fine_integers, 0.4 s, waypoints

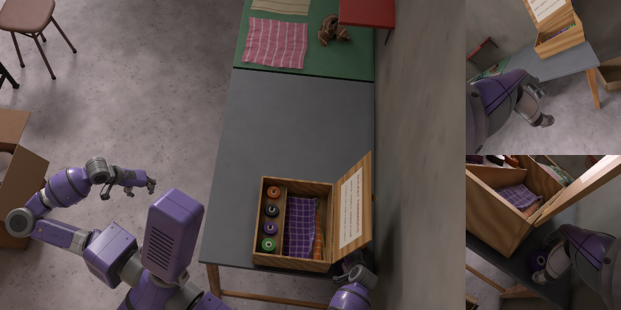R 566 -420 807, 0 0 -100, 84 55 0, 57, tips 15 11 124, 24 83 125, 6 82 125, -10 40 66. L 317 302 950, 0 0 -100, -79 61 0, 49, tips 15 -14 124, 24 -79 126, 6 -79 125, -10 -40 66. Base. Camera -103 -427 2583, 39 29 -87, 59 -81 -1
56576,-42031,80738,14887,27639,5,5660,1465,1091,12439,2383,8260,12533,604,8241,12543,-983,4037,6617,31664,30160,94990,13839,-28199,77,4938,1512,-1439,12439,2399,-7887,12552,600,-7867,12516,-1002,-4042,6587,0,0,0

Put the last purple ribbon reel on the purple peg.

56586,-41998,79900,14897,27659,-74,5686,1475,1061,12441,2381,8279,12533,601,8259,12546,-983,4022,6518,31664,30158,94983,14073,-28113,95,4901,1521,-1487,12440,2397,-7904,12553,597,-7834,12514,-1002,-4010,6505,11,12,0
